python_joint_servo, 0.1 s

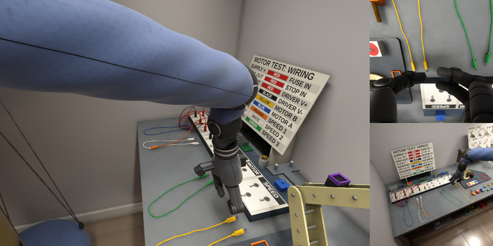R joints 62 55 -84 78 -63 -17 32, 811 -529 74, 15 -3 -99, 23 97 0, 19, tips 0 -22 159, 15 20 160, -15 20 160. Torso joints 934. Base. Camera 543 -840 538, 34 81 -47, 92 -39 0
arm.servo_j([1.089, 0.957, -1.459, 1.370, -1.097, -0.295, 0.561])
arm.gripper.move(0.019)
arm.move_thumb(0.000, -0.022, 0.159)
arm.move_index(0.015, 0.020, 0.160)
arm.move_middle(-0.015, 0.020, 0.160)
torso.move(0.934)
base.move(0.000, 0.000, 0.000)

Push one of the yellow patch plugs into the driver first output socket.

arm.servo_j([1.128, 0.892, -1.507, 1.259, -1.193, -0.249, 0.386])
